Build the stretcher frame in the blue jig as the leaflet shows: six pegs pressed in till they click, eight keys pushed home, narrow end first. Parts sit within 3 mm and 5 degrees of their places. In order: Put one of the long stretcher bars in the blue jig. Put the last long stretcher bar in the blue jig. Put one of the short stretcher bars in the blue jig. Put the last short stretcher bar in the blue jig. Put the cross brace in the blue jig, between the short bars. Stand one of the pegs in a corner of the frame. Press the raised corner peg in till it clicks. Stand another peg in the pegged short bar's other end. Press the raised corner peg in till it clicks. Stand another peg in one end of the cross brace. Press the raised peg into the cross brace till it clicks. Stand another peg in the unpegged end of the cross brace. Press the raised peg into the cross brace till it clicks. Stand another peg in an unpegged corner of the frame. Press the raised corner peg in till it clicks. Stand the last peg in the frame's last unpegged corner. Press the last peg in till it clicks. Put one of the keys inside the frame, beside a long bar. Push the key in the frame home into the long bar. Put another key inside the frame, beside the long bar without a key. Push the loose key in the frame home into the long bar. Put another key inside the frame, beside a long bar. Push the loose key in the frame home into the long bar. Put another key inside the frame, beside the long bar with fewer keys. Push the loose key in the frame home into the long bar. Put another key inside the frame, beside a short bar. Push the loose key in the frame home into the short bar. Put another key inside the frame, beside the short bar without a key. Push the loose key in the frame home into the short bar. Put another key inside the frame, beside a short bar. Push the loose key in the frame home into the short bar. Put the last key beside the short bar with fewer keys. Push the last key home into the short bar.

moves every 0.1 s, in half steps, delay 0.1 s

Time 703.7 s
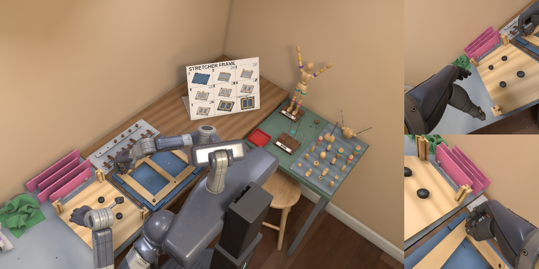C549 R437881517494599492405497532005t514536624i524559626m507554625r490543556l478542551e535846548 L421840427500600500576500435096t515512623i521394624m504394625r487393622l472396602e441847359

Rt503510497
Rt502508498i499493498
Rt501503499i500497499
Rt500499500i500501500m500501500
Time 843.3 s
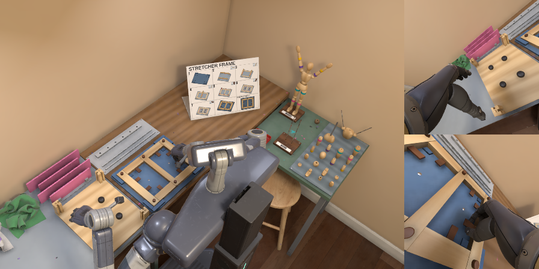C549 R503887540509599509424501565004t516533624i516560625m507545563r490542556l478542551e594843544 L421840427500600500576500435096t515512623i521394624m504394625r487393622l472396602e441847359

R502500500t500505499i500495499
R500498500t500499500i500501500
Rt500498500i500502500
Rt500497500i500503500
Rt500496500i500504500
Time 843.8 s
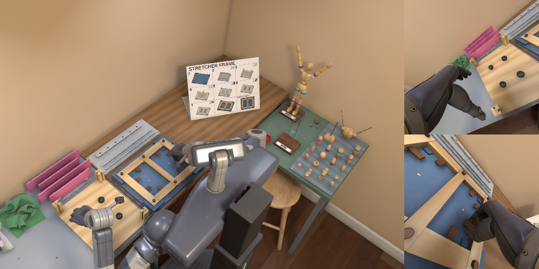C549 R503887540509599509424501565007t516531625i516561626m507545563r490542556l478542551e594843544 L421840427500600500576500435096t515512623i521394624m504394625r487393622l472396602e441847359

Ri500504500m500499505r500500503l500499502
Ri499503500m500499506r500499504l501498506
Rm499500506r500500505l500499504
R500494498m499500502r500500504
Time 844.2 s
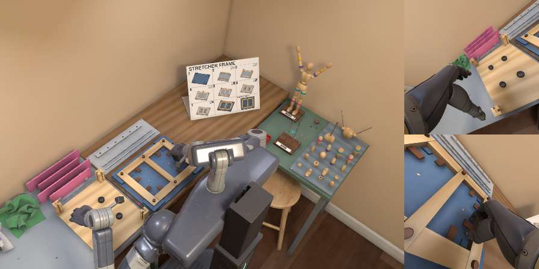C549 R503887540509599509424501565012t515528625i516565626m507544565r490542558l478541552e594843544 L421840427500600500576500435096t515512623i521394624m504394625r487393622l472396602e441847359

R501486496m500500502r500500503l500500502
R500476494m500500502
R496468491499500498500r500500502e477484519
R490474483492500490500m500500502r500500502l501500502
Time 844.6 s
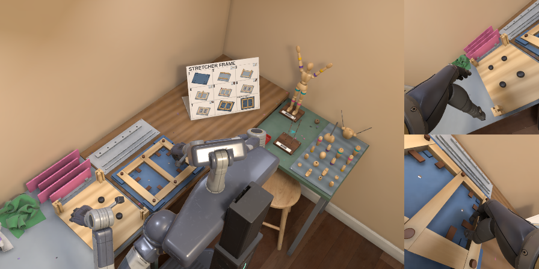C549 R503884539509599509424501565013t515527625i515567626m507543570r490542563l478540557e593842545 L422840427500600500576500435096t515512623i521394624m504394625r487393622l472396602e441847359

R486486474486500482500m500500502
R490494475483500477500m500500502r500499501
R495498480484500475500m500500502r500499501l500499501
R498502483482500475500m500500502
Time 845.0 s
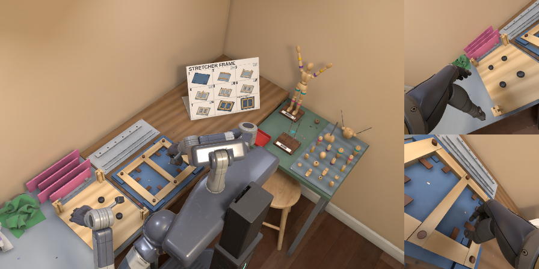C549 R501880535518598502425513564013t516527625i515567626m506543572r490542565l479540559e581840551 L421840427500600500576500435096t515512623i521394624m504394625r487393622l472396602e441847359

R500504484483498477500
R500502490489498485500
hold
R502500499
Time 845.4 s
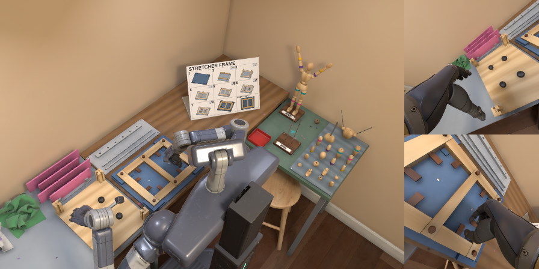C549 R501881531535593490428534561012t516527625i515567626m507543574r490541566l478539560e571838554 L421840427500600500576500435096t515512623i521394624m504394625r487393622l472396602e441847359

hold
hold
hold
R500516498502502500500
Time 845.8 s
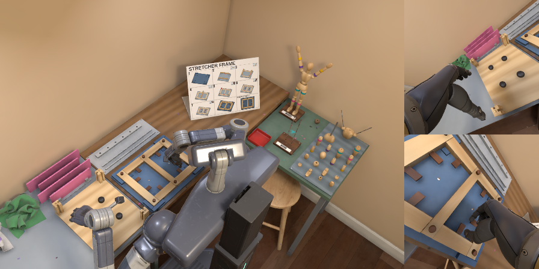C549 R501881531536593489429535561012t516527625i515567626m507543574r490541566l478539560e571838554 L421840427500600500576500435096t515512623i521394624m504394625r487393622l472396602e441847359

R502530500
R507522506e515502498
R514506512
R515500514
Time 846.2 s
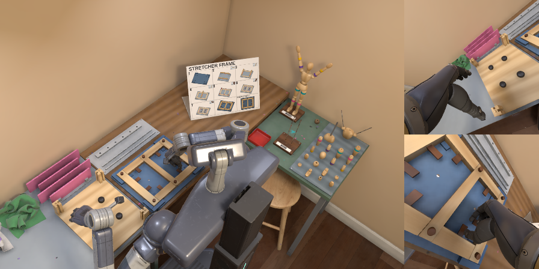C549 R502885532536593490429535561012t516527625i515567626m507543574r490541566l478539560e573840553 L421840427500600500576500435096t515512623i521394624m504394625r487393622l472396602e441847359

R515500514
R515500516t499500500
R516500517
R513500514
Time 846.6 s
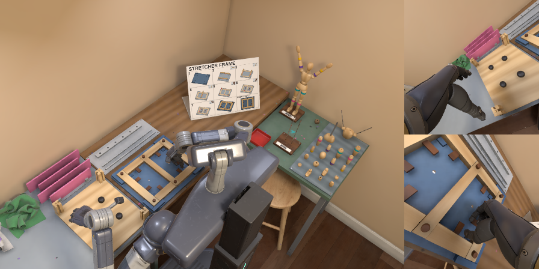C549 R504885534536593490429534561012t515527625i516566626m507543574r490541566l478539560e577839552 L421840426500600500576500435096t515512623i521394624m504394625r487393622l472396602e441847359

R508500508502502500500
Ri498501499
hold
hold
R510498509i497501500
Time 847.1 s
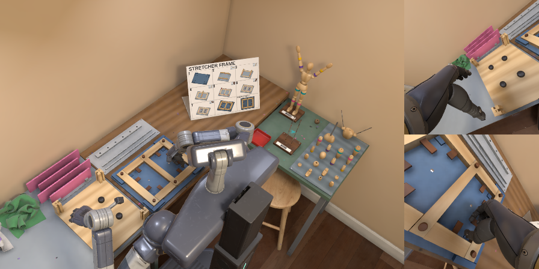C549 R504885535535593490428534561012t515527625i516566625m507543574r490541566l478539560e579839552 L421840426500600500576500435096t515512623i521394624m504394625r487393622l472396602e441847359

R512498511
hold
hold
R512500511
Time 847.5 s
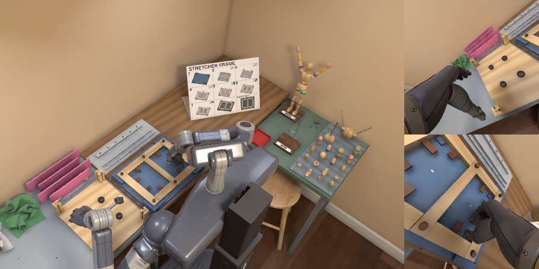C549 R504885535535593490428534560012t515527625i516566625m507543574r490541566l478539560e579839552 L421840426500600500576500435096t515512623i521394624m504394625r487393622l472396602e441847359

Ri496500500
R510500511t500495500i496505500
R502500500t500492500i495510500
R496496491i496512500
R496486493i496511500
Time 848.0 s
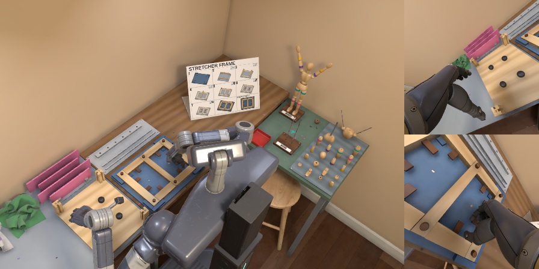C549 R504885534535593490428534561017t515523625i514569625m507543574r490541566l478539560e579839552 L421840426500600500576500435096t515512623i521394624m504394625r487393622l472396602e441847359

R497472497500496502500i497506499
R500448500502476509500i500499500
R505426503502454515500i501496500e544466499
R509414523501440521500i502495500
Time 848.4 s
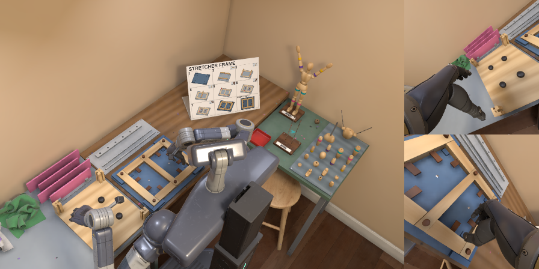C549 R503877534532594495420530552026t515519625i513578625m507543574r490541566l478539560e578837553 L421840427500600500576500435096t515512623i521394624m504394625r487393622l472396602e441847359

R510416544498434524500
R510442566496434526500e578502462
R512468585492438525500
R511486589490440522500
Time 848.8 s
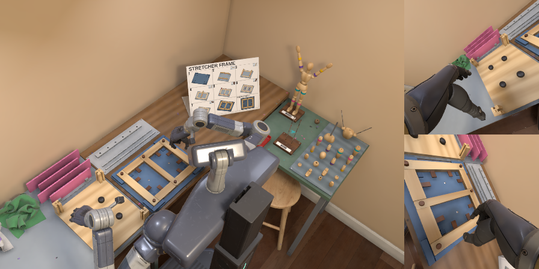C549 R504862546515599505401514507025t515519625i515574625m507543574r490541566l478539560e594834548 L422840427500600500576500435096t515512623i521394624m504394625r487393622l472396602e441847359

R510496583491444518500
R507500564493458513500
R505500538496472509500
R504500517499486504500
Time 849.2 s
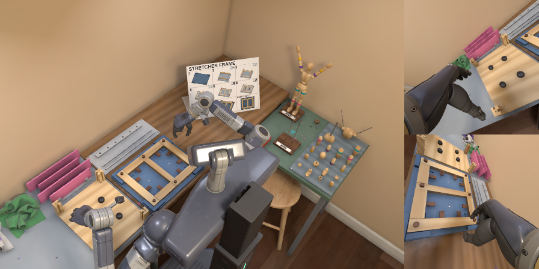C549 R505861561502600501404502473025t515519625i515574625m506543574r490541566l478539560e595839545 L421840427500600500576500435096t515512623i521394624m504394625r487393622l472396602e441847359

hold
hold
R502498499500500500500
hold
